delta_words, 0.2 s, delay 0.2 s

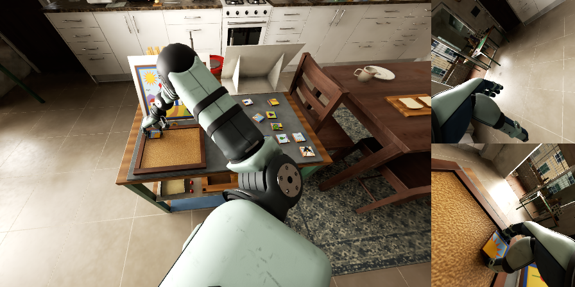R -289 539 437, 1 100 4, -100 2 -10, 46, tips 13 11 105, 20 70 105, 6 70 105, -8 36 47. L -546 315 -137, 0 100 0, 88 0 -47, 81, tips 13 10 103, 18 -89 104, 3 -89 105, -11 -90 102. Base. Head -53 55. Camera 576, 0 82 57, 100 0 0

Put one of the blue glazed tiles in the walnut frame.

R left 9 up 6 tipnear 4 tipleft 10 open 3t500498500i500502500m500502500r500500500 L away 1 B500500500 E501500
